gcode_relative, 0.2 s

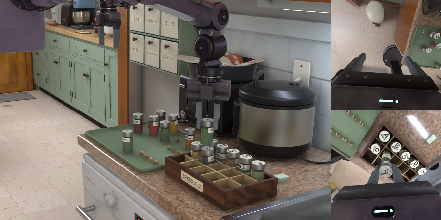R 426 -487 160, 0 1 -100, 68 -74 -1, 32. L 510 240 292, 0 0 -100, 0 -100 0, 110. Base. Camera -370 -1468 527, 54 80 -25, 83 -55 1

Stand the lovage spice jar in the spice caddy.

T1 G91 G1 X3.6 Y-28.6 Z-1.3 A0.0 B0.0 C0.0 S22.5
